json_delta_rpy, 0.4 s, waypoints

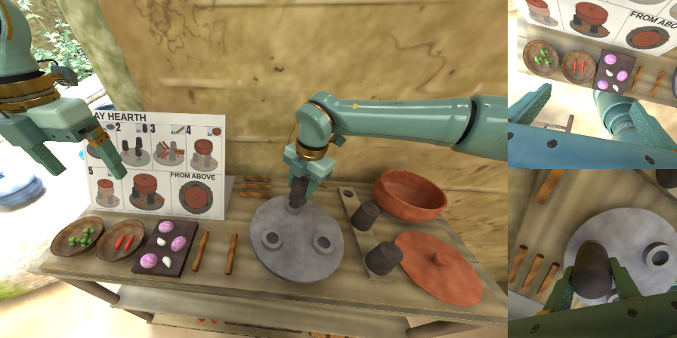R 533 -92 921, 1 0 -100, -71 -70 -1, 47. L 406 324 1071, 0 0 -100, 0 -100 0, 110. Base. Head 5 41. Camera 193 8 1282, 75 6 -66, 8 -100 0

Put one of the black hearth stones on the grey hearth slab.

{"right": {"position": {"x": -2.3, "y": 3.8, "z": -2.0}, "rotation": {"roll": -0.2, "pitch": 0.2, "yaw": 0.1}, "grip": 0.33}, "left": {"position": {"x": -0.3, "y": -0.3, "z": 0.2}, "rotation": {"roll": 0.0, "pitch": -0.1, "yaw": 0.0}}, "base": {"forward": 0.1, "left": 0.1, "turn_left": 0.0}}
